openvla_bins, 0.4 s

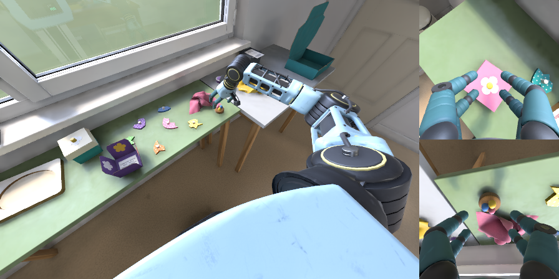R 53 -193 691, -21 23 95, -85 43 -30, 69, tips 19 -42 131, 19 43 131, -19 43 131, -19 -43 131. L -814 339 297, -45 50 74, 2 -82 57, 37, tips 19 27 131, 19 -27 131, -19 -26 131, -19 27 131. Base. Camera 531, 0 -57 -82

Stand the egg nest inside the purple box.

131 130 128 128 129 129 158 128 128 128 128 128 128 128 128 128 128 128 128 128 128 128 128 128 128 86 128 128 128 128 128 128 128 128 128 128 128 128 128 128 128
